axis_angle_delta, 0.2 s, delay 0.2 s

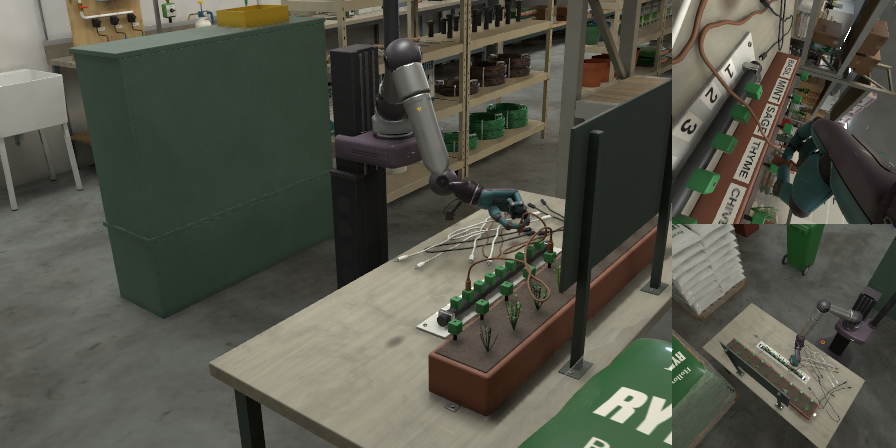R 632 -216 133, 85 -28 -44, 32 95 3, 1, tips 17 36 106, 18 57 108, 7 45 63, -10 43 56, -22 42 50. Base. Camera 1400 -1743 845, -63 68 -38, 75 66 -6

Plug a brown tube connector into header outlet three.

position: 0.1 0.0 -3.7; rotation: -0.39 -0.92 -0.06 1.6; gripper: 0.0; thumb: 0.1 0.7 -0.4; index: 0.2 -0.9 -0.6; middle: 0.0 0.0 -0.1; ring: 0.0 0.0 0.0; little: 0.0 0.0 0.0
